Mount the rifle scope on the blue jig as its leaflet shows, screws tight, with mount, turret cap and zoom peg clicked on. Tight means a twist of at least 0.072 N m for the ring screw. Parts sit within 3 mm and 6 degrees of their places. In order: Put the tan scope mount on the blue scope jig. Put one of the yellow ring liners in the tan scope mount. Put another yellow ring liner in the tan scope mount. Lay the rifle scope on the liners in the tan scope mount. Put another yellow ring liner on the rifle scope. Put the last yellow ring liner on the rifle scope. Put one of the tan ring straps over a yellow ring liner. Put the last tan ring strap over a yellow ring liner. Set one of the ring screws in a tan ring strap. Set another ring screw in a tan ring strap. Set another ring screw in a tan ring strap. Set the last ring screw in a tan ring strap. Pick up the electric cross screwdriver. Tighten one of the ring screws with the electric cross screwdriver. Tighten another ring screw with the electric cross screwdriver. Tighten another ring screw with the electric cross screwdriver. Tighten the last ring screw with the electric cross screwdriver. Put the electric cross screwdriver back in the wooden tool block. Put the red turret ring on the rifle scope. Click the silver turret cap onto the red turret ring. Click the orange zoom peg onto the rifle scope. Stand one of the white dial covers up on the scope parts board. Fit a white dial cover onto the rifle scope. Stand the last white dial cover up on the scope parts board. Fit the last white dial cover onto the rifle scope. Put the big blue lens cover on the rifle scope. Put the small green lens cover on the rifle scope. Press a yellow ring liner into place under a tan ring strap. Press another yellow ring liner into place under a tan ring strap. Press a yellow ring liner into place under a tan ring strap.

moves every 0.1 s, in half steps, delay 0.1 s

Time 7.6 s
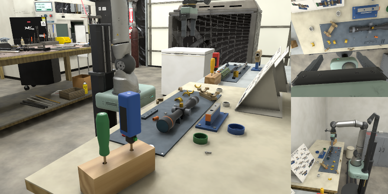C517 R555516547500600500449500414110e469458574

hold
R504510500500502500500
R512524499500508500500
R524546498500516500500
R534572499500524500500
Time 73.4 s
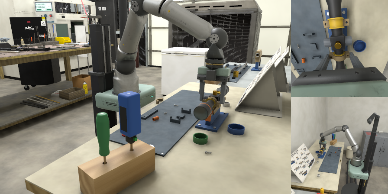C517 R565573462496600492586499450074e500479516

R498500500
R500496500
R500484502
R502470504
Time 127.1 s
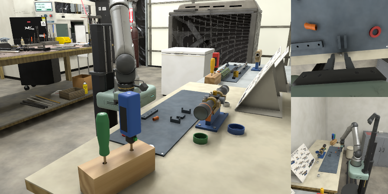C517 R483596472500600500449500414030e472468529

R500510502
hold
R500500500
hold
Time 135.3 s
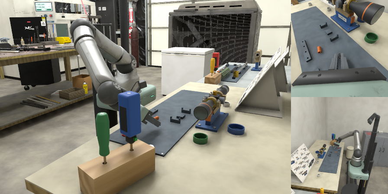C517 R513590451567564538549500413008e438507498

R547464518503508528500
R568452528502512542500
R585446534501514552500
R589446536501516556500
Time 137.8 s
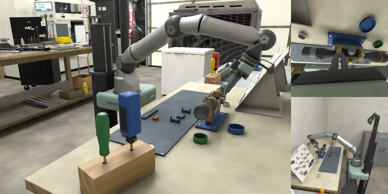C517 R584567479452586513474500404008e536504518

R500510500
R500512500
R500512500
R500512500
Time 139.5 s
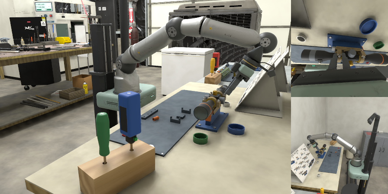C517 R585569479451586514473500404015e537506518

R508466497
R502464498
R500460500
R500464502
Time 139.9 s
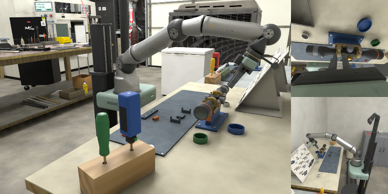C517 R587561478451586514473500404015e539508518

R500480500
hold
hold
hold
B500498500
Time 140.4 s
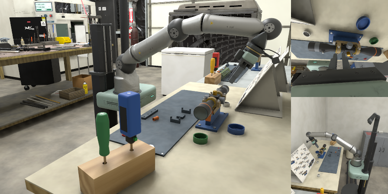C517 R587557478451586514473500404015e539508519

B500490500
B500477500
B500463500
B500452500
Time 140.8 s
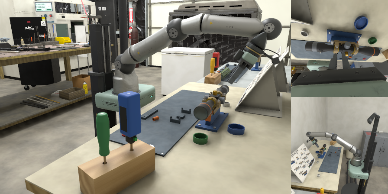C517 R586557476451586513473499404015e537508515

B499444500
B499440500
B500441500
B499446500
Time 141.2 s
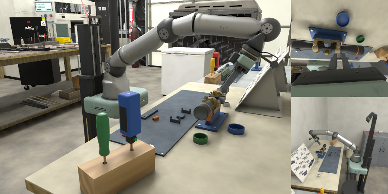C517 R572557454451586514473500404015e525508495

B499454500
B500464500
B500478500
hold
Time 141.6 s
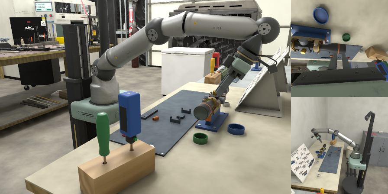C517 R562558436451586514473500404015e514508477

hold
hold
hold
hold
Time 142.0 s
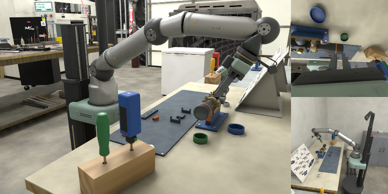C517 R561557435451586514473500404015e514508475

R498500498
R487494489498502498500
R470488477495506493500
R446478459491512489500
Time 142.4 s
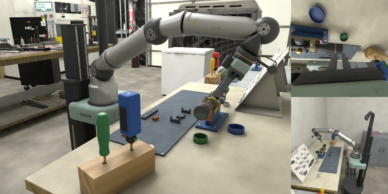C517 R561558434451586514473500404015e512507475

R427470443487516485500
R414466432486520483500
R408464429486520481540
R408464427486520481540
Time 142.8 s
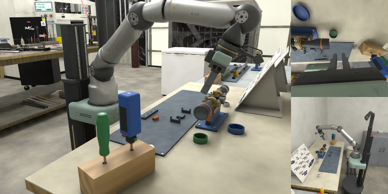C517 R545551422462592510461494408015e497492473

R408462429486520481535
R408462429488522481500
R408462427490522479500
R410464428490522479500
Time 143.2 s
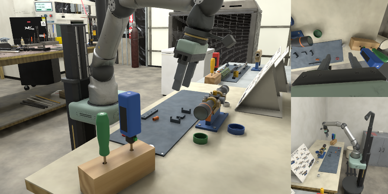C517 R527544408476597506448492415058e481482474

R408464427490522479500
R412466430492520481500
R419468436493520483500
R440476452495514486500
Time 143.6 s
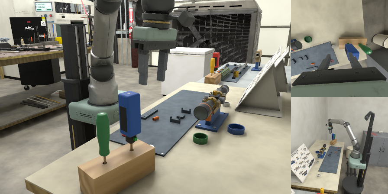C517 R504535391494600501432496427058e468479471

R461484470495508489500
R481494486496504496500
R494498495
hold
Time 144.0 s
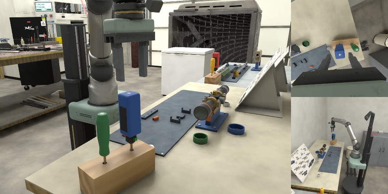C517 R495532384502600498426500433058e463479470

hold
hold
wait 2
R502500500
hold
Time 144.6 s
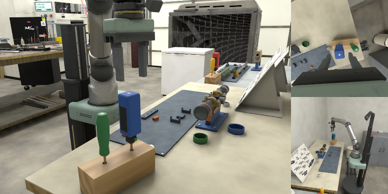C517 R495532383501600498426499433058e463479470

hold
hold
R498512504502500500500
R493528509502498500500
R489546511502496500500e485492507
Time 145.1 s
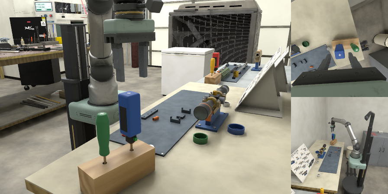C517 R495533384501600498426500433058e463479470

R489562513502496500500e484494505
R491576509
R495578506
R498570502
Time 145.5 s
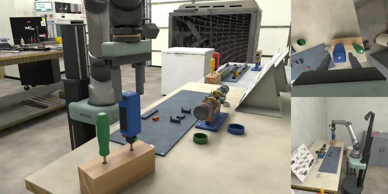C517 R493546386501600500428500431058e460478471

R500558500
R500538500
R500522500
hold
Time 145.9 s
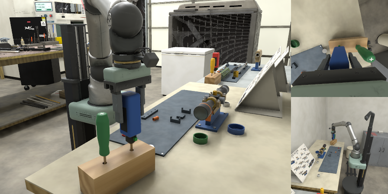C517 R492558386501600500428501431058e460480469

hold
R500500502500498502460
R500500502500498502460
R500500500500500500460
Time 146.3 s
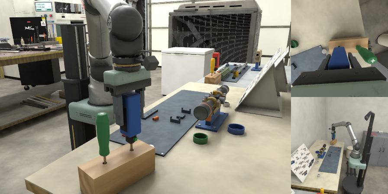C517 R492560386500600499428500430041e461480469

hold
hold
hold
R500486500
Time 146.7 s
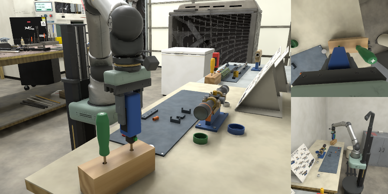C517 R492560386500600499428500430042e461480469

R500470500
R500450500
R500434500
R500428500
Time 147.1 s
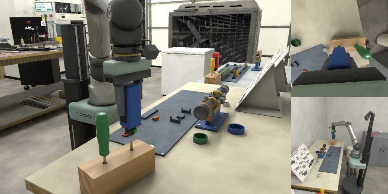C517 R492554386500600500428500430042e461479470

R500432502
R505452509
R516472520
R534482543
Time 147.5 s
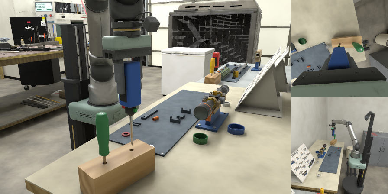C517 R493540388501600499428500430042e461477472

R550482565
R563480582
R570484591502500500500
R574486595
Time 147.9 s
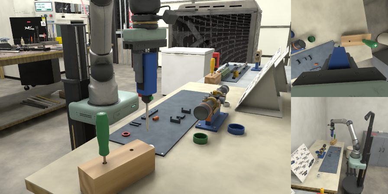C517 R505536402500600499428500430042e463471482

R574486595
R574484595
R574484593
R574486593
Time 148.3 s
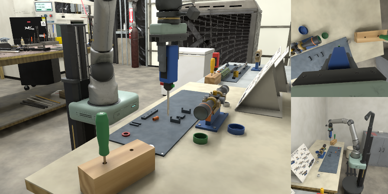C517 R521534423500600500428500430042e466466493

R574486595
R572486595e508492525
R574486595
R572486593
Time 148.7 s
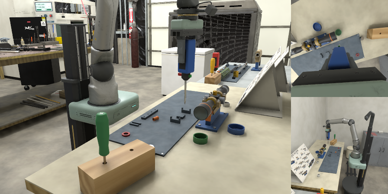C517 R538531444500600500428500430042e468463501

R574486593
R574486593
R574488593
R574490595
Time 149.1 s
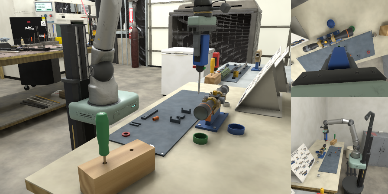C517 R554528465500600500428500430042e473463505

R570494591
R559506578
R547516560
R527518535
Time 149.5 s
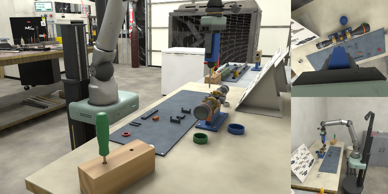C517 R569529483500600500428500430042e480465507

R513518515
R502510504
R500502502
hold
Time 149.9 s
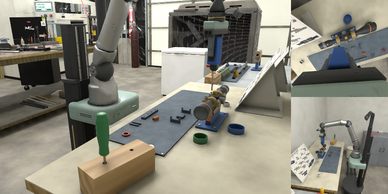C517 R571532486500600500428500430042e483466507

hold
R500498500500500502500
R498498500
R498498500
hold
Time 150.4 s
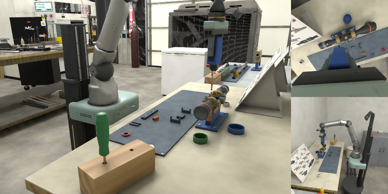C517 R571532486500600500428500430042e484467507

hold
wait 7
R500496500
hold
R500496502
